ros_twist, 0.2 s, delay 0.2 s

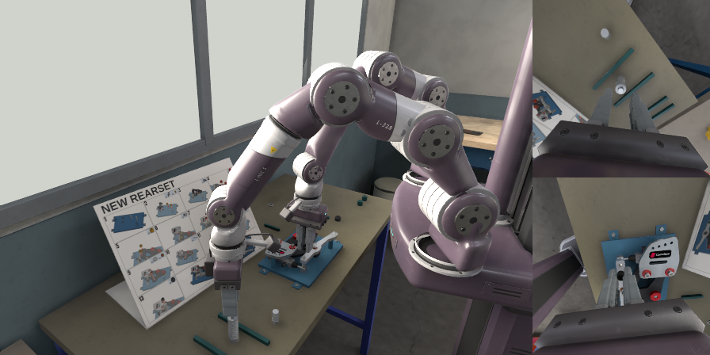R 360 52 94, -1 -1 -100, 98 -20 0, 13. L 458 323 106, 0 1 -100, -33 95 1, 33. Base. Camera 216 825 623, 29 -87 -39, -95 -32 0

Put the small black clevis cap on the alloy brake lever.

right_twist: {linear: {x: 0.000, y: -0.001, z: -0.003}, angular: {x: 0.00, y: 0.00, z: 0.00}}
right_gripper: {position: 0.000}
left_twist: {linear: {x: 0.000, y: 0.000, z: 0.000}, angular: {x: 0.00, y: 0.00, z: 0.00}}
left_gripper: {position: 0.033}
cmd_vel: {linear: {x: 0.000, y: 0.000}, angular: {z: 0.00}}
